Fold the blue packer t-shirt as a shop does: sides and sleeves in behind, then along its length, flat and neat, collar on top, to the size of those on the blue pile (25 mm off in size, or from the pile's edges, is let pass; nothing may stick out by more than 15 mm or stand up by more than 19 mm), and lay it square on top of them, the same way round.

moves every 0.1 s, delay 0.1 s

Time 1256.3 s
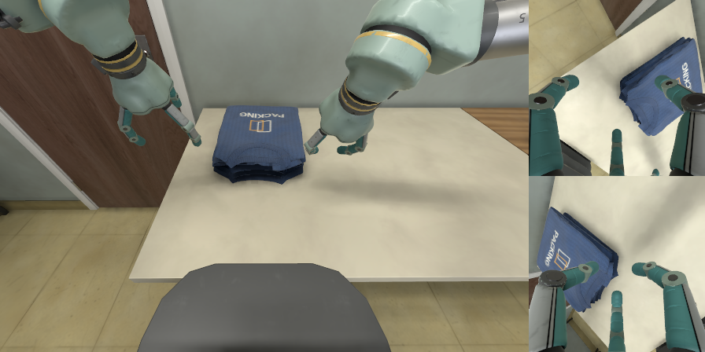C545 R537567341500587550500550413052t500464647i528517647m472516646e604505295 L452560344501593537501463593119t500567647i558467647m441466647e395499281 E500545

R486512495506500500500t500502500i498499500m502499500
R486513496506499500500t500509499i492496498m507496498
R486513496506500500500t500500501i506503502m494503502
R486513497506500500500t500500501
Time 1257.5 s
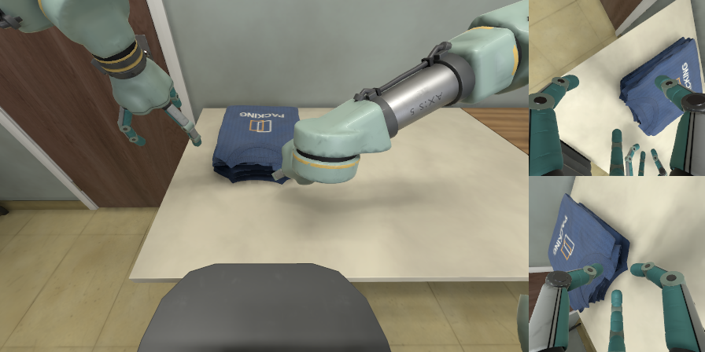C545 R521583340500572569500569428046t500469647i527516646m473515646e583509308 L452560344501593537501463593119t500567647i558467647m441466647e395499281 E500545

R492514501506500500500
R495512503505500500500
R497510506
R498508509
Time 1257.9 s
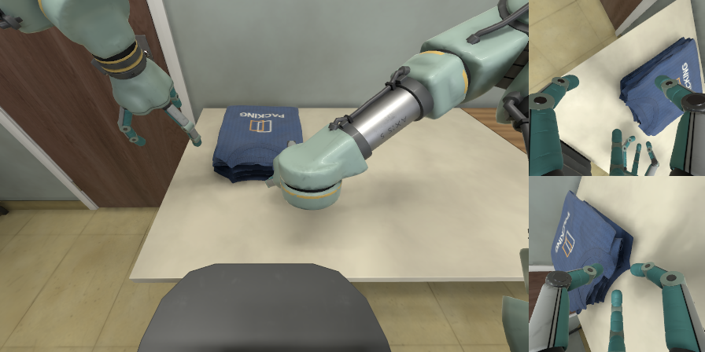C545 R518588341500567575501575433046t500469647i527516646m473515646e574511312 L452560344501593537501463593119t500567647i558467647m441466647e395499281 E500545

R499506512
R500504511
R501503509
hold
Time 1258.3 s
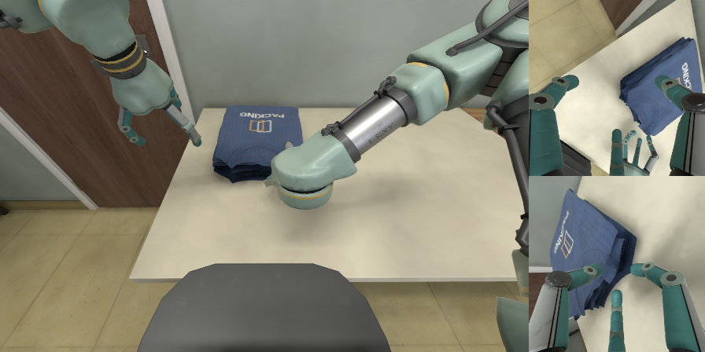C545 R517591345500566575501575434046t500469647i527516646m473515646e574514313 L452560344501593537501463593119t500567647i558467647m441466647e395499281 E500545

hold
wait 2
R500498500
R500499501
R501499502
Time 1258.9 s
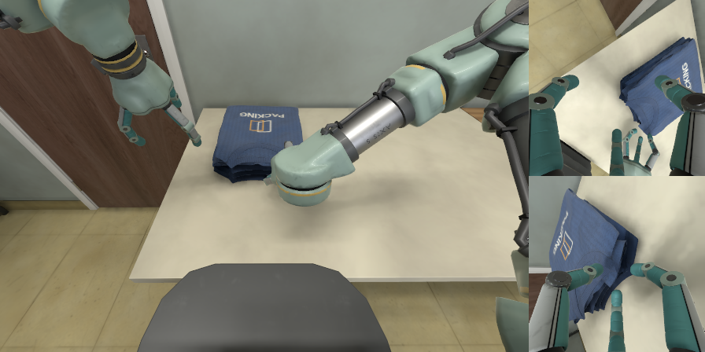C545 R517592346500566575501575434046t500469647i527516646m473515646e574515314 L452560344501593537501463593119t500567647i558467647m441466647e395499281 E500545

R501499503
R501498504501500501500
R501498504
R501499504
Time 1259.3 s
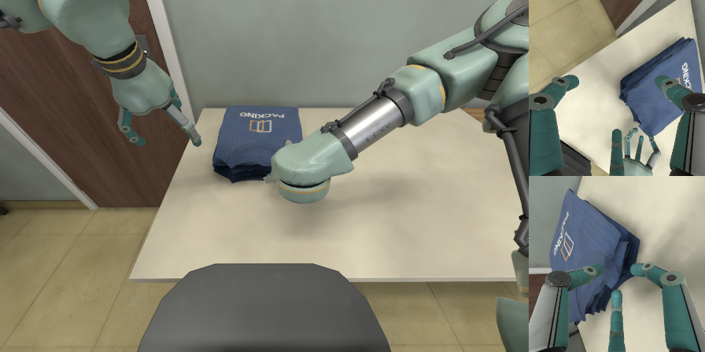C545 R517592347500566575500575434046t500469647i527516646m473515646e575515314 L452560344501593537501463593119t500567647i558467647m441466647e395499281 E500545

R501499504
R501499504500499500500
R501499504
R501499504
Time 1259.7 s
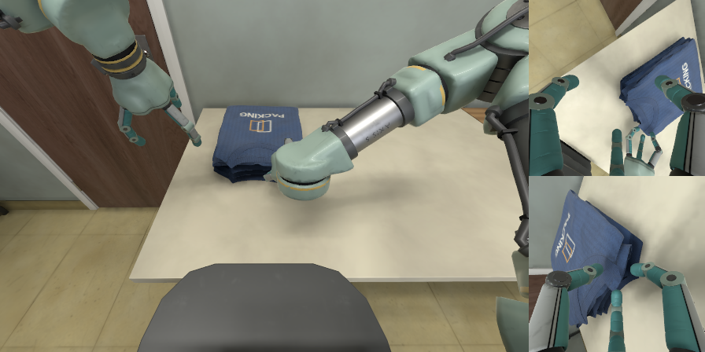C545 R517592349500565576500576435046t500469647i527516646m473515646e576516314 L452560344501593537501463593119t500567647i558467647m441466647e395499281 E500545

R501499504
R502498504
R502498504
R501498503
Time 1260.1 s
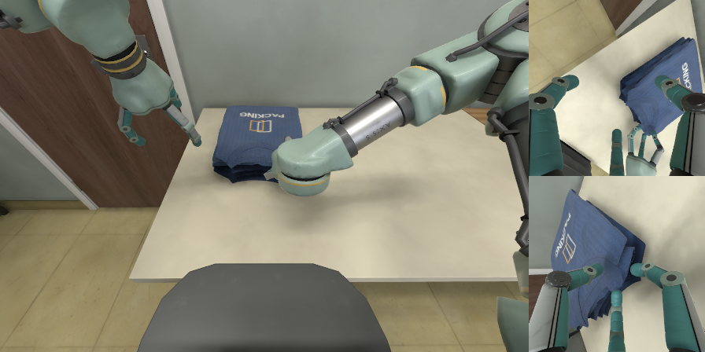C545 R517592351499566576501576434046t500469647i527516646m473515646e577516314 L452560344501593537501463593119t500567647i558467647m441466647e395499281 E500545

R501499502
hold
hold
hold
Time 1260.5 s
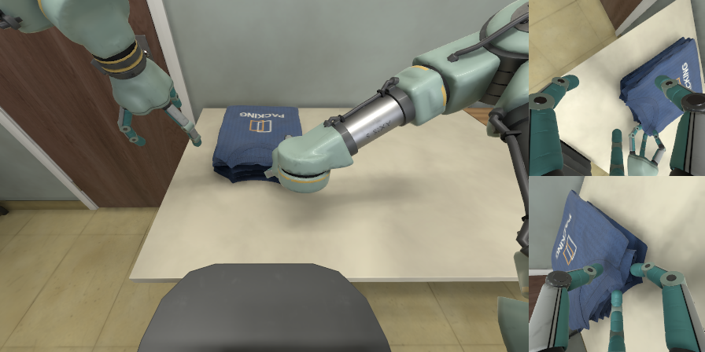C545 R517591352499566576501576434046t500469647i527516646m473515646e578517314 L452560344501593537501463593119t500567647i558467647m441466647e395499281 E500545

hold
R500499500
R500499500501500498500
R500500500501500497500m500500501
R500500499500500495500
R500501500500500495500
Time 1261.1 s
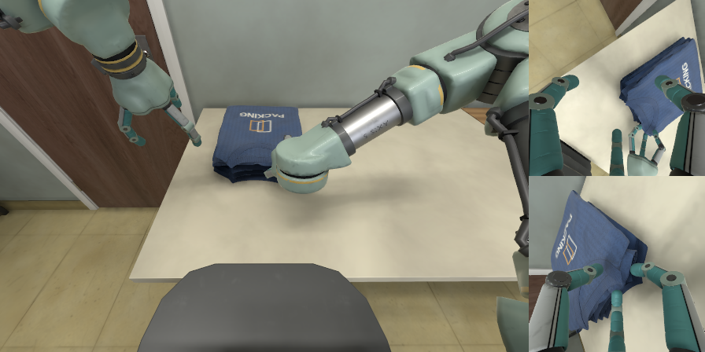C545 R517591352501565576503576435045t500469647i527516646m474515646e576516314 L452560344501593537501463593119t500567647i558467647m441466647e395499282 E500545

R500501500500501494500
R501501500500501494500
R501501501500501494500m499502501
R501501501500500495500m499503501e488496500
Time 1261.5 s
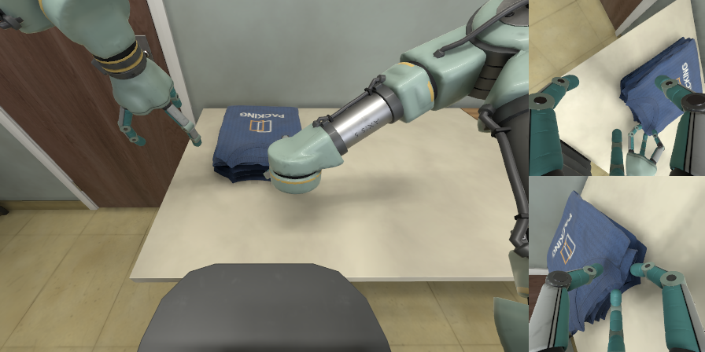C545 R517592352505565576507575435045t500469647i527516646m474513646e573515314 L452560344501593537501463593119t500567647i558467647m441466647e395499282 E500545

R502501502501500495500
R502501503m498505501
R502502505500501498500 L501499499
R502502506m498506502
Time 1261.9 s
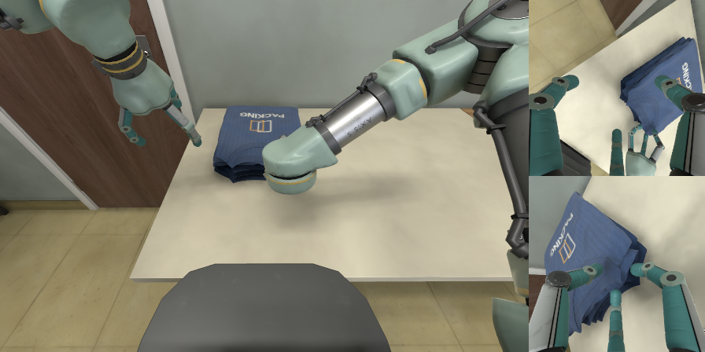C545 R517592353507565576511575435045t500469647i527516646m474513646e570513314 L452560344501593538501462593119t500567647i558467647m441466647e395499282 E500545

R502502505m497506502
hold
R502502502
Rm495506503
Rm494507503
hold
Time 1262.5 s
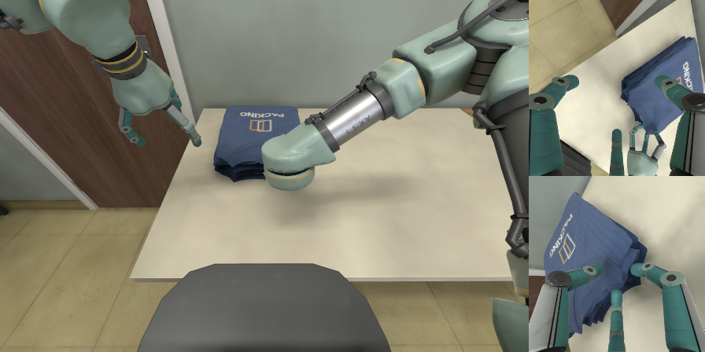C545 R517592354508565576511575435044t500469647i527516646m475514645e570513314 L452560344501593537501462593119t500567647i558467647m441466647e395499282 E500545

hold
R502501501m493507504
R502500500m493508504
R502499498m492508504
R502499496
R501498491500500503500
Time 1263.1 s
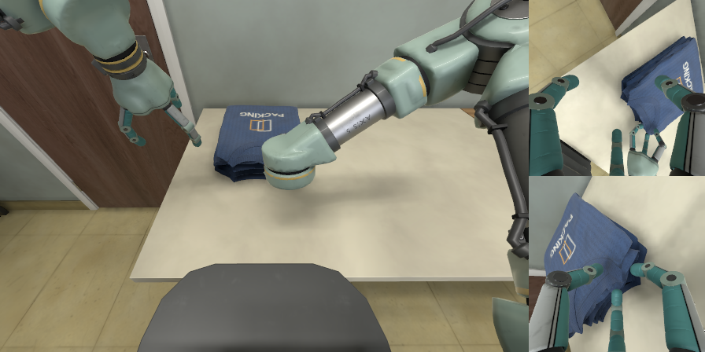C545 R517591354508565576511575435045t500469647i527516646m474515647e570513314 L452560344501593537501463593119t500567647i558467647m441466647e395499282 E500545

R501496486500500506500m493507502
R501495482500500508500
R502494480500501508500m501498499
R502493482498501507500m505495498
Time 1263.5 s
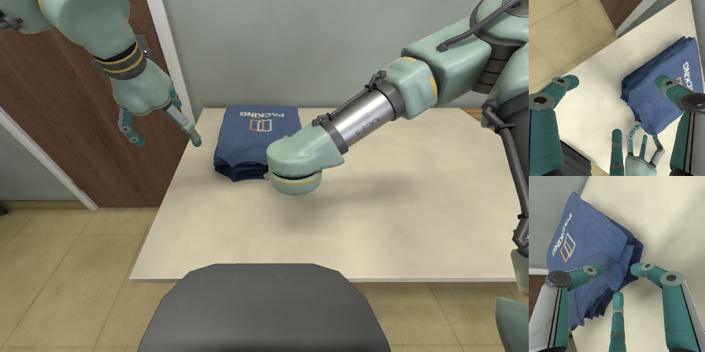C545 R517590349503566575506575434051t500469647i527516646m467522649e573513313 L452560344501593537501463593119t500567647i558467647m441466647e395499281 E500545

R502492486496500505500m506494497
R505492490493500503500m504496498
R507490493491500501500
R510489494490500501500
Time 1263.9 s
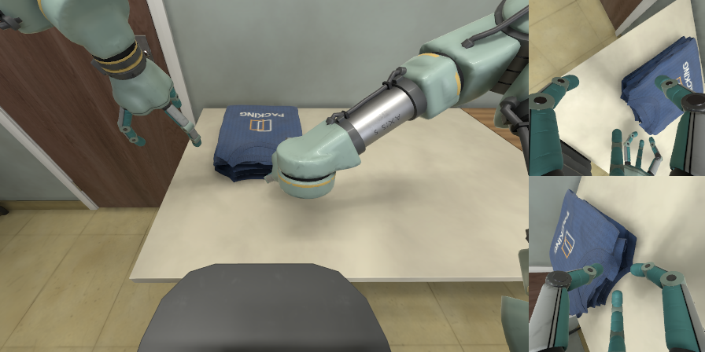C545 R517588344500569573501573431047t500469647i527516646m473516647e577512312 L452560344501593537501463593119t500567647i558467647m441466647e395499281 E500545

R512487494489500500500
R516486494489500500500
R519485495490500500500
R521484496490500500500e529494484
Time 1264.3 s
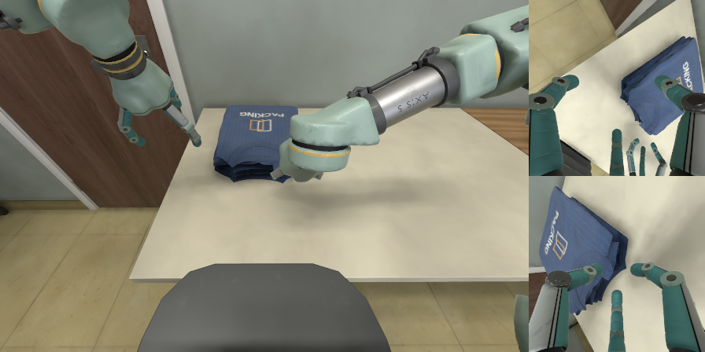C545 R521585342500578563501563422046t500469647i527516646m473516647e586511308 L452560344501593537501463593119t500567647i558467647m441466647e394499281 E500545

R523483496490500500500
R525482497490500500500
R526481498490500500500
R525483498491500500500
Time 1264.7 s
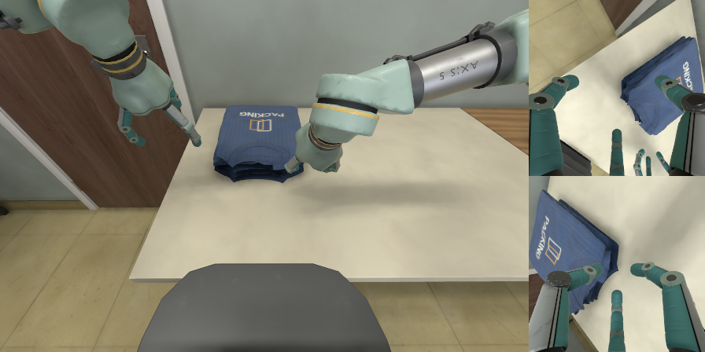C545 R529579341500585553501553415046t500469647i527516646m473516647e596509302 L452560344501593537501463593119t500567647i558467647m441466647e394499281 E500545

R522484498492500500500
R517488499494500500500
R513490499496500500500
hold
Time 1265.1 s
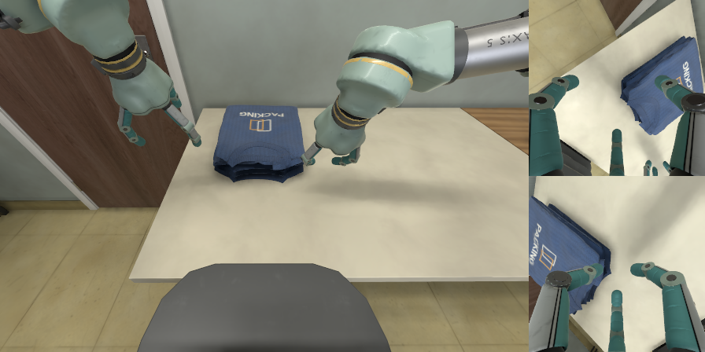C545 R537574340500590544501544410046t500469647i527516646m473516647e604508297 L452560344501593537501463593119t500567647i558467647m441466647e394499281 E500545

R503497499
hold
hold
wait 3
R500500499
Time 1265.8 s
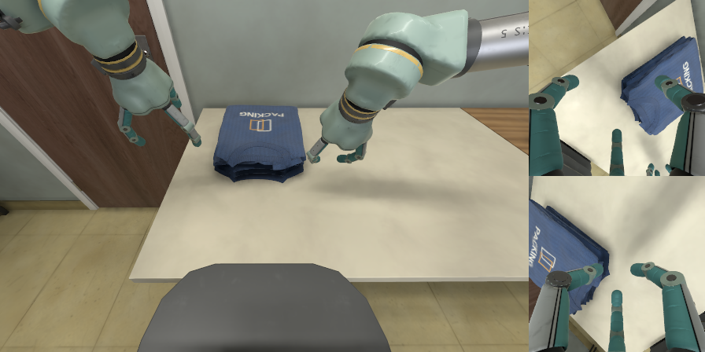C545 R539573341500591542501542409046t500469647i527516646m473516647e605508295 L452560344501593537501463593119t500567647i558467647m441466647e394499281 E500545

hold
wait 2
R502497499t500496500i504502500m497502500
R504495498t500487500i511506500m489506500
R507492497499500500500t500480500i518510500m482510500
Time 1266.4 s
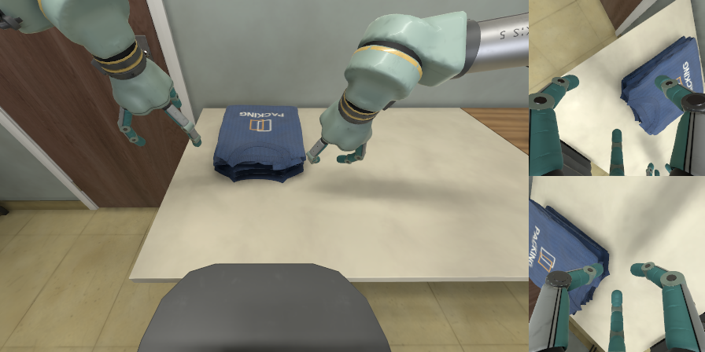C545 R539573341500591542501542409047t500468647i527516646m473516647e605508295 L452560344501593537501463593119t500567647i558467647m441466647e394499281 E500545

R509490495t500475500i522513500m478513500
R510488495499500500500t500475500i523513500m477513500
R511487494499500500500
R511487494
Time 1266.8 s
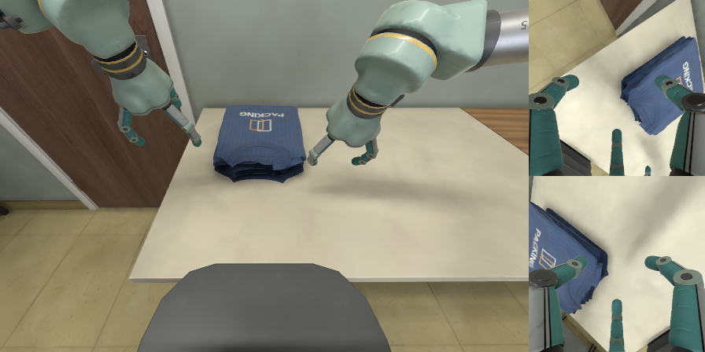C545 R542570340500591541501541409099t500441647i550529647m451529647e608507293 L452560344501593537501463593119t500567647i558467647m441466647e394499281 E500545

R512487494498500500500
R511487495
R512487495
R511487494499501500500
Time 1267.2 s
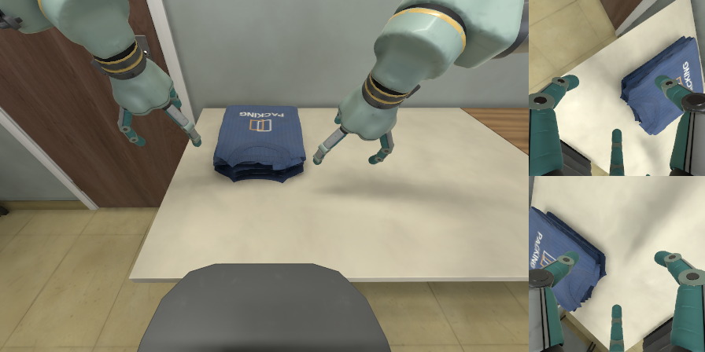C545 R546566338500592540501540408118t500433647i558533647m442533647e611506289 L452560344501593537501463593119t500567647i558467647m441466647e394499281 E500545

R511487494
R511488494498500500500
R510489495
R508491496
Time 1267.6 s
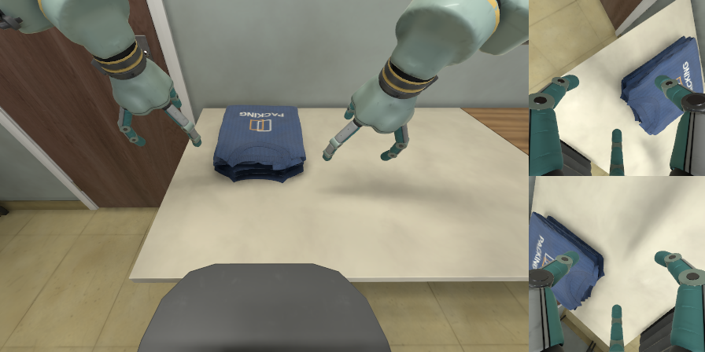C545 R550562336500592539501539408118t500433647i558533647m442533647e614505285 L452560344501593537501463593119t500567647i558467647m441466647e394499282 E500545

R506493497
R504495498
hold
hold
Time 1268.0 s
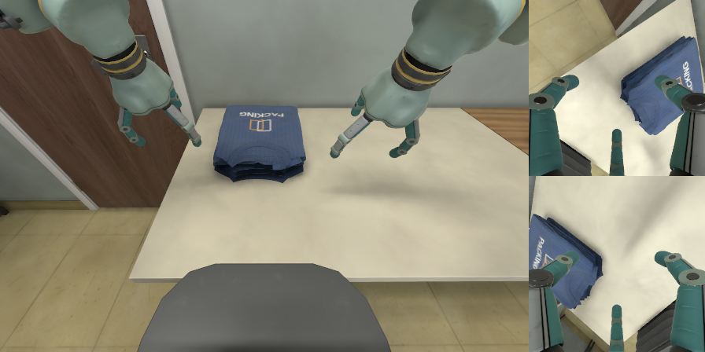C545 R552560335500593538501538407118t500433647i558533647m442533647e616505283 L452560344501593537501463593119t500567647i558467647m441466647e394499282 E500545

hold
hold
hold
hold
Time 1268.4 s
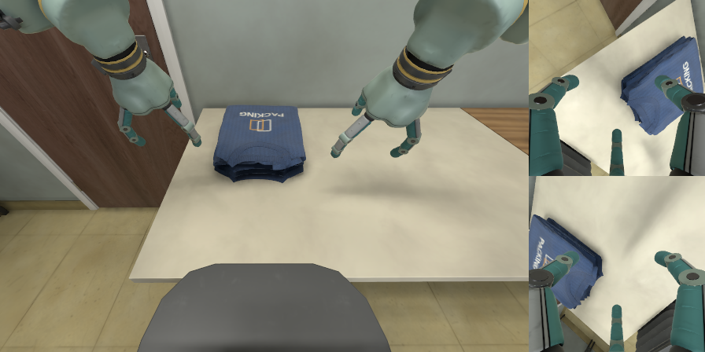C545 R552560335500593538501538407118t500433647i558533647m442533647e616505283 L452560344501593537501463593119t500567647i558467647m441466647e394499282 E500545

hold
hold
hold
hold
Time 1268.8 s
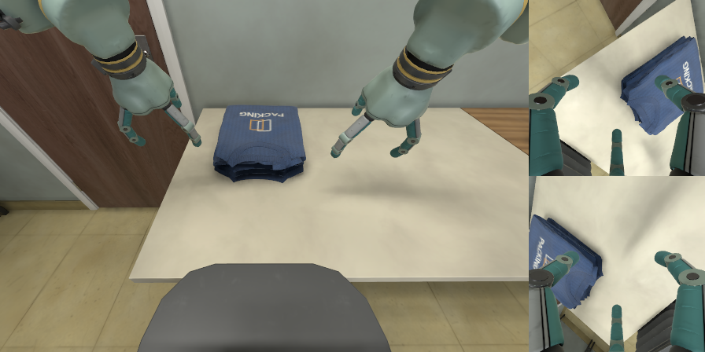C545 R552560335500593538501538407118t500433647i558533647m442533647e616505283 L452560344501593537501463593119t500567647i558467647m441466647e394499282 E500545

done
